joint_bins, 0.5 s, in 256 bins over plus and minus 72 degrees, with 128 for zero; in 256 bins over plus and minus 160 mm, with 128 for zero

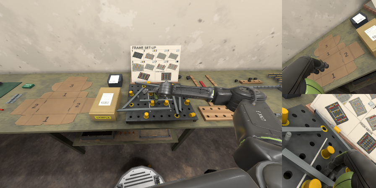R joints 76 47 -92 106 41 -70 77, 532 -199 877, 0 -1 -100, 99 -14 0, 15, tips 15 32 125, 24 62 125, 6 62 125, -10 42 56, -22 42 51. L joints 74 108 -35 121 104 -86 20, 303 431 1178, 0 0 -100, -100 0 0, 96, tips 15 12 123, 21 -106 124, 4 -106 125, -13 -107 122, -28 -104 102. Torso joints 420. Base. Head -10 45. Camera 101 -13 1391, 70 -12 -71, -18 -98 0

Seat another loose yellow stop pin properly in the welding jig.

128 128 128 128 128 128 128 97 128 120 128 128 134 128 128 134 128 128 127 132 128 127 133 128 128 128 128 128 128 128 255 128 128 128 128 128 128 128 128 128 128 128 128 128 128 128 128 128 128 128 128 128
